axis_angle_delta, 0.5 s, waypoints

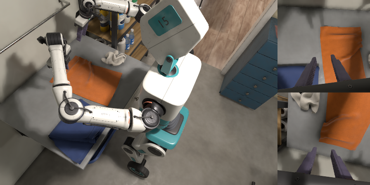R 637 -84 410, 27 5 -96, -13 99 1, 45. L 564 173 389, 17 -10 -98, 14 -98 12, 46. Base. Camera 3 602 1201, 16 -53 -83, -88 -45 12

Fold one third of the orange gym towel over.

right position: 2.7 -0.9 -4.4; rotation: 0.26 -0.34 0.90 12.4
left position: 4.6 0.3 -4.0; rotation: -0.38 0.23 0.90 29.6
base: 0.0 0.0 0.0
